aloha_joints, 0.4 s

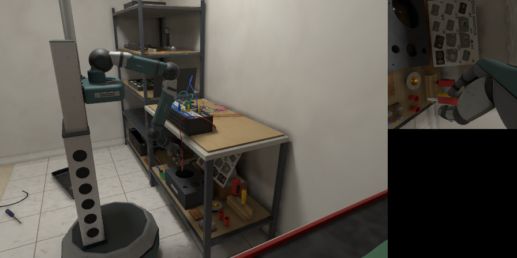R joints 8 95 108 -68 -48, 429 -66 622, 22 -49 -85, 87 48 -5, 12, tips 15 28 124, 15 66 126, 6 43 74. Torso joints 736. Base. Camera -73 -1338 1339, 40 85 -35, 91 -42 0
[0.137, 1.655, 1.883, -1.185, -0.845, 0.12, 0.015, 0.028, 0.124, 0.015, 0.066, 0.126, 0.006, 0.043, 0.074, 0.736, 0.000, 0.000, 0.000]

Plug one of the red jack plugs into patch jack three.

[0.144, 1.655, 1.857, -1.166, -0.842, 0.12, 0.015, 0.028, 0.124, 0.015, 0.066, 0.126, 0.006, 0.043, 0.074, 0.736, 0.000, 0.000, 0.000]
